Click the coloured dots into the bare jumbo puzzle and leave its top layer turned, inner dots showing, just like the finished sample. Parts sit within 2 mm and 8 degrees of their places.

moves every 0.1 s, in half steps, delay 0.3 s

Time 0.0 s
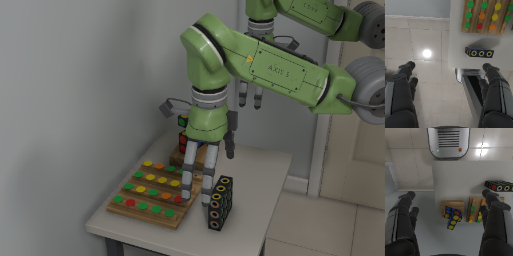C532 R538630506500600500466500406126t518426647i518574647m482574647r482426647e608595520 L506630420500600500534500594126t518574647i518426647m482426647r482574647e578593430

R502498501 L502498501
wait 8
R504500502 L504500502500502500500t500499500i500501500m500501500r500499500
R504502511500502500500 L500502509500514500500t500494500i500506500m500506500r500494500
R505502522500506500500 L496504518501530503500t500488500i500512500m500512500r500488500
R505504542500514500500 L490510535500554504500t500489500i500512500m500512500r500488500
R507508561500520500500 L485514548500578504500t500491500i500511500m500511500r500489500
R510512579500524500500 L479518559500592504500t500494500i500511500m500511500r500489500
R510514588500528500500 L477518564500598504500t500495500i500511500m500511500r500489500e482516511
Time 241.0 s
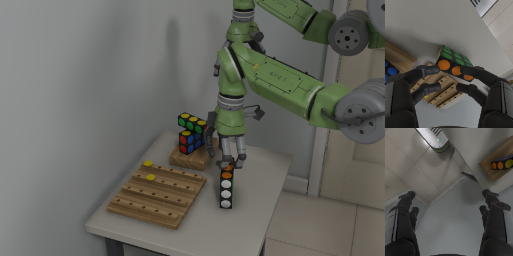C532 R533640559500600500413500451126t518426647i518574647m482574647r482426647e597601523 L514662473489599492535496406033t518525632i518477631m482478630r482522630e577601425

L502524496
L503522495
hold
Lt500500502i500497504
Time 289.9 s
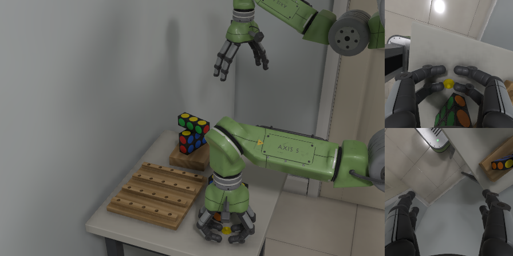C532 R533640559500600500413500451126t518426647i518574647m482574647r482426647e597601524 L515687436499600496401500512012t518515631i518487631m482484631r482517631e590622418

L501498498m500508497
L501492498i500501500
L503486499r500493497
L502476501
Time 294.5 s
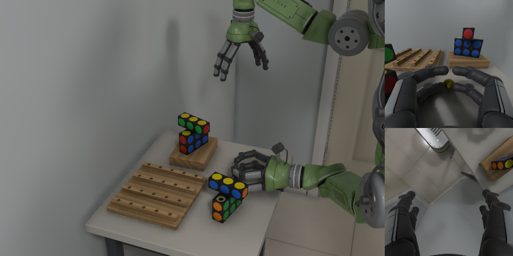C532 R533640559500600500413500451126t518426647i518574647m482574647r482426647e597601524 L522678489407510536536500593006t518513629i518492628m482484631r482517631e584631402

Li500493501
Lr500502500
L503496499
L503488499
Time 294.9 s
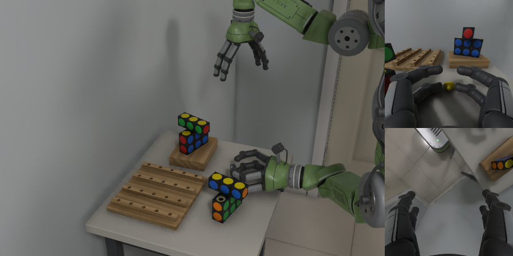C532 R533640559500600500413500451126t518426647i518574647m482574647r482426647e597601524 L522678490407510536536500593026t518522631i518480630m482479631r482521631e584631402

L501480498
L501470498
L501464498
L503470499
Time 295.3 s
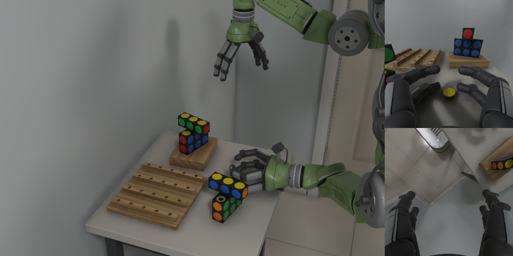C532 R533640559500600500413500451126t518426647i518574647m482574647r482426647e597601524 L522678490407510535536500593030t518523631i518477631m482477631r482523631e584631402

L501486498
hold
hold
L503498499
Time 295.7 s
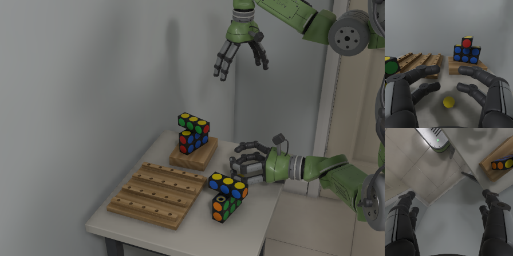C532 R533640559500600500413500451126t518426647i518574647m482574647r482426647e597601524 L522672489407510536536500593030t518523631i518477631m482477631r482523631e585630399

hold
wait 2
L503494499501500498500
L502488501505498494500
L505488503520496481500
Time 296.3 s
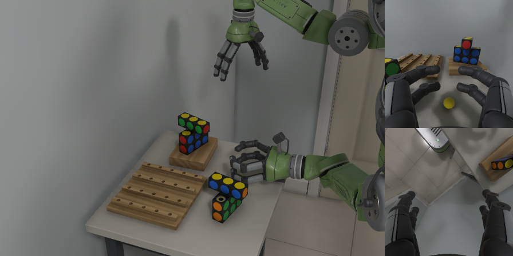C532 R533640559500600500413500451126t518426647i518574647m482574647r482426647e597601524 L522671489407510536536500593030t518523631i518477631m482477631r482523631e585630398

L507490503535492468500
L511492505546488453500
L512492508555482444500
L511492509558476441500
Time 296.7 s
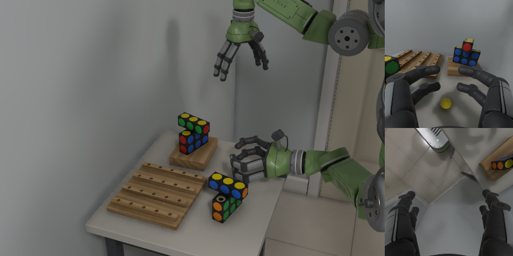C532 R533640559500600500413500451126t518426647i518574647m482574647r482426647e597601524 L522669490408515535533488593030t518523631i518477631m482477631r482523631e585629398

L509490509556472440500
L507488508555468442500
L506488505553462443500
L504488506550458444500
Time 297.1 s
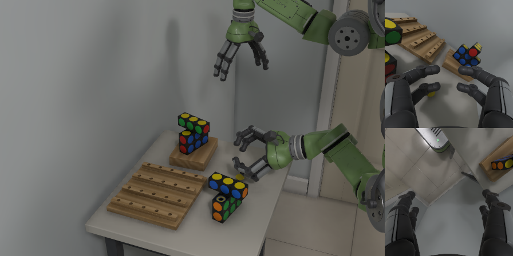C532 R533640559500600500413500451126t518426647i518574647m482574647r482426647e597601524 L524669491413537533507443582030t518523631i518477631m482477631r482523631e585628396

L500488504547454445500
L498488504545450446500
L497490503540448446500
L497490503538444447500
